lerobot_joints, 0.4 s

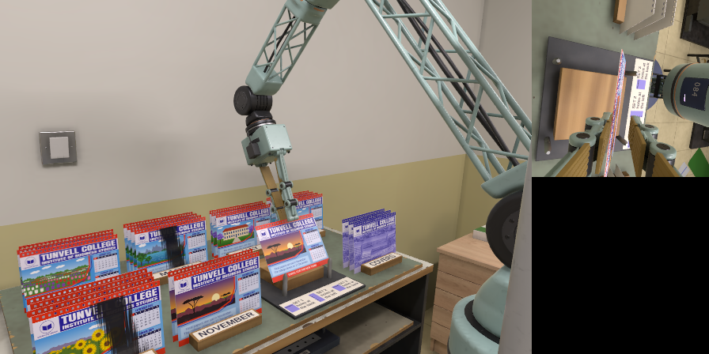R joints -4 33 107 2 68 93, 598 50 195, -47 0 -88, -88 0 47, 26. Torso joints 157. Camera -147 731 498, 76 -62 -20, -63 -78 2
{"j1.pos": -4.0, "j2.pos": 32.9, "j3.pos": 107.1, "j4.pos": 1.9, "j5.pos": 67.8, "j6.pos": 92.7, "grip.pos": 15, "t1.pos": 156.8}

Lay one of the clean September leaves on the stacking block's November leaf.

{"j1.pos": -3.8, "j2.pos": 36.9, "j3.pos": 104.2, "j4.pos": 1.8, "j5.pos": 66.7, "j6.pos": 92.6, "grip.pos": 15, "t1.pos": 156.7}
